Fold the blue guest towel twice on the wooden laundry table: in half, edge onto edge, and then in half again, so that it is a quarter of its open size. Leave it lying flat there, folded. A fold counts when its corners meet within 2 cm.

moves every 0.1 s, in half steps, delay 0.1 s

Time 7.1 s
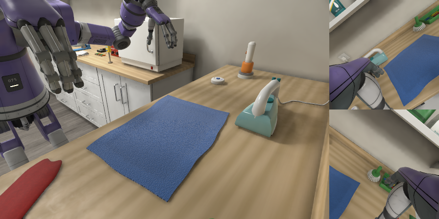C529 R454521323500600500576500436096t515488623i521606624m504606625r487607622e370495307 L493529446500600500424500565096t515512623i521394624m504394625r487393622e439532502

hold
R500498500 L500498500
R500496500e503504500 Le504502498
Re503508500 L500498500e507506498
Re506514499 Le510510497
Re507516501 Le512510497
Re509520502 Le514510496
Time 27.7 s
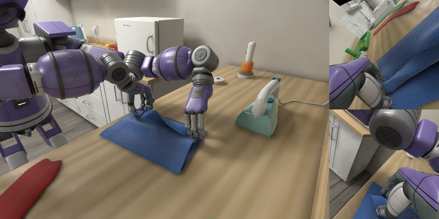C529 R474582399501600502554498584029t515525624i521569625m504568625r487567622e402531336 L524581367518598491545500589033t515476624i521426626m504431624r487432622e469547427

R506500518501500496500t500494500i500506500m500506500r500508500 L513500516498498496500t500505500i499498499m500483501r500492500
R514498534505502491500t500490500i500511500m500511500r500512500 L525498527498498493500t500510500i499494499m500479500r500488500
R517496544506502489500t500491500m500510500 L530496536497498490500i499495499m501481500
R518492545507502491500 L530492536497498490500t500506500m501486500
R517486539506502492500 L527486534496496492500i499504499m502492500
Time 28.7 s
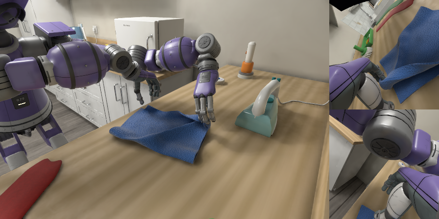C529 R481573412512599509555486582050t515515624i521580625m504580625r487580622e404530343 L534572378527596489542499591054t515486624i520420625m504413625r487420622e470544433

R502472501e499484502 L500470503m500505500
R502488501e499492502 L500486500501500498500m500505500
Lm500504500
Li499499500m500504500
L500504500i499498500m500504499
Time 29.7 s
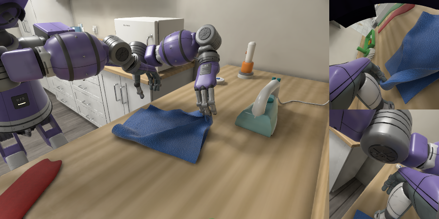C529 R481568412512599509555486582050t515515624i521580625m504580625r487580622e404525343 L534567379528595489542498591049t515486624i521423626m504420625r487420622e470540433

Li500495500
hold
Lm501503499
hold
Li499497500
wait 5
R511500493499498502500 Li499498500m500502500
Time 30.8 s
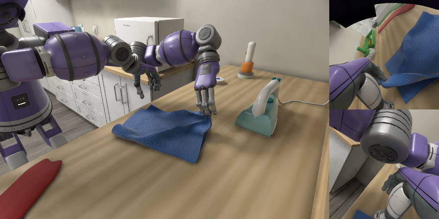C529 R481568412512599509555486582050t515515624i521580625m504580625r487580622e404525343 L534567379528595489542499591050t515486624i521420626m504421625r487420622e470540433

R521500486496496502500
R528500484496496502500
R528500484496496502500
R517500491 Lm501501500
hold
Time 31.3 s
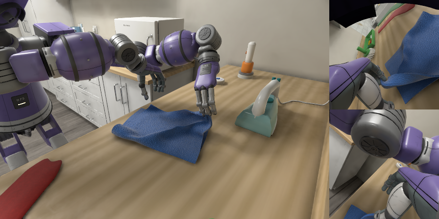C529 R487568409510599507553489584050t515515624i521580625m504580625r487580622e406528350 L534567379528595489542498591050t515486624i521420626m504421625r487420622e470540433

Lm501501499
Li499499499
R501504498t500505500i500497500m500497500r500497500
R498516496497498500500i500495500m500495500r500495500 Lm501501500
R497532495495498503500 Li499499500
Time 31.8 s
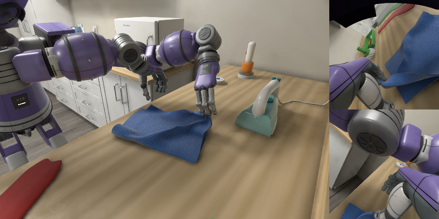C529 R487569409511599506553489584047t515517624i521578625m504578625r487579622e406528350 L534567379528595489542499591050t515486624i521420625m504421625r487420622e470540433

R495538496495498503500t501505499i500498500m500499500
R495538496496498502500t501500500i500499500m500499500 Lt500497500i500502501m500502501r500503500
R497536498496498502500t500505499i500497500m500499500 L498500499t500495500i500505501m500504501r500505500
R498532499t500498500i500499500m500499500 L498500496m500505500r500505500
R500528500 L498500496t500495500i500506500m500505500r500505500
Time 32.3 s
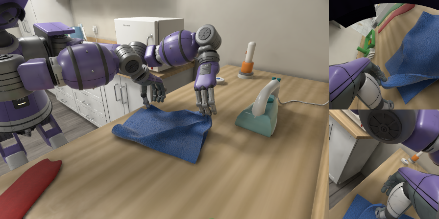C529 R486578408508600502551494586037t515522624i521574625m504574625r487575622e407532350 L534567378528595489542498591044t515483624i521423626m504424626r487424622e470540433

R498526499t500500501i500498500m500498500r500497500 L499500494t500496500i500506500m500505500r500505500
R500516497t500503500i500496500m500495500r500494500 L498500493t500496500i500507500m500505500r500505500
R497506498t500504500 L497500495t500496500i500507500m500505500r500506500
Rt500504500i500496500m500495500r500494500 L498500496t500496500i499507500m500505500r500506500
R498500499t500503500i500496500m500495500r500494500 L498500496t500495500i499508499m500505500r500506500
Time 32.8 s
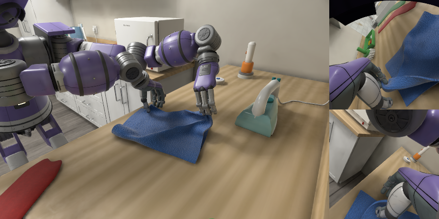C529 R485582407508600502551494586031t515524624i521570625m504569625r487569622e407535350 L533567377528595489542498591029t515476625i521432626m504433625r487432622e470541432

R500500497t500503500i500496500r500494500 L498500493t500495500i500508499m500505500r500506500
R498500496t500504500i500496500m500495500r500494500 Lt500495500i500508499m501505500r500506500
R498500496i500496500m500495500r500494500 L498500496t500495500m501505500r500506500
R498500496t500504500i500496500m500495500r500494500 L498500496t500495500i500506500m500504500r500506500
R498500496t499504500i500496500m500495500r500494500 L497500495t500495500i500505500m500504500r500506500
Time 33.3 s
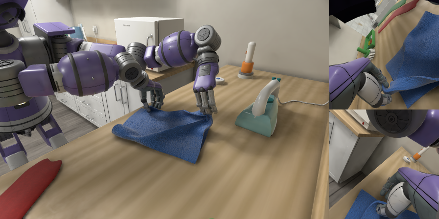C529 R485582406508600502551494586019t516529624i521563625m504562625r487559622e406535349 L532567376528595489542499591013t515469625i521441626m504441625r487442622e470541432

Rt499504500i500496500m500495500r500494500 L498500496t500495500i500506500m500504500r500506500
R498500499t500504500i500495500m500495500r500494500 L498500496t500495500i499507500m500504501r500506500
R498500499t500504500i500495500m500495500r500494499 L498500496t500494499i499507499m500505500r500506500
R498500496t500505500i500495500m500495500r500493499 L497500495t500493500i499508498m500505500r500506499
R498500496t500505500i500495500m500495500 L498500496t500492499i500508497m500507499
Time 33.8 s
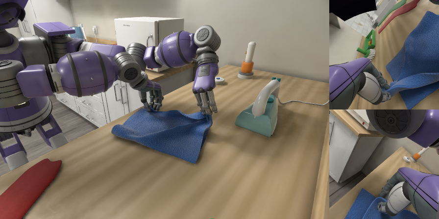C529 R485582406508600502551494586006t515534624i521557625m504554625r487551622e406535347 L532567374528595489542498591004t515465625i521447626m504446626r487451622e470542432

Rt500505500i500495500m500495500 L500500497t500497499i500506498m500507499
Rt500506500i500494500m500495500 Lt501491497i499506498m500503498r500501500
Rt500508499i500493499m500495500 Lt501483495i498510497m501503498
Rt500504499i500492498r501498500 Lt502475491i498514495m501504497
Rt501514496i499492497m500496498 Lt503474490i498515494
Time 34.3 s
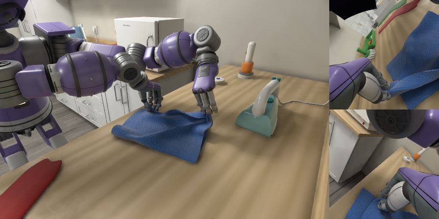C529 R485582405508600502551494586002t515535626i522553626m504550627r487549622e406535347 L532567374528595489542499591000t515464625i521448626m504451625r487453621e470541431

Rt501522492i498488495m501493496
Rt502528490i498486494m501492495 Lm500505497
Ri498485494
hold
hold
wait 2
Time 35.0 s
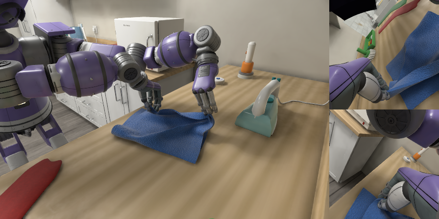C529 R485582405508600502551494586000t515536625i522552626m503550627r487549623e406535347 L532567374528595489542499591000t513463625i518447626m503452624r487453621e470541431

R492482491 L495490491
R484464482500498503500e491474473 L490478484499498502500
R478448473e487464464 L485470478e501490496
R475446470e486466463 L483468476499498502500e501486496
R473438466502498501500e482466458 L481462472499498502500
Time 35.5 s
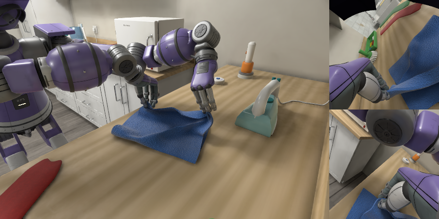C529 R481573401507600502550494586000t515537625i522552626m503551627r488547622e404528340 L529562370527595488541500591000t513463625i518447626m503452624r487453621e470540430

R469438462500498503500e479470458 L478466467500498503500
R467438458500498503500 L474464462500498503500
R466438453500496503500 L473460456
R462446447 L469468452500498503500
R461444443499498504500e468466457 L468466447
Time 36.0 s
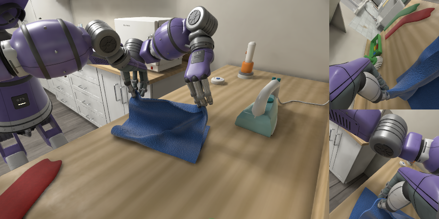C529 R472557389505600503548495587000t515537625i522552626m503551627r488547622e397521329 L522552360525596489539500592000t513463625i518447626m503452624r487453621e469536425

R459450442499498504500e465468457 L467468446499498502500
R459452442e461472456 L463468443
R457456441499498504500 L462470442499500502500
R459456439499496504500 L463470443499500502500
R460456441 L466470443499498502500
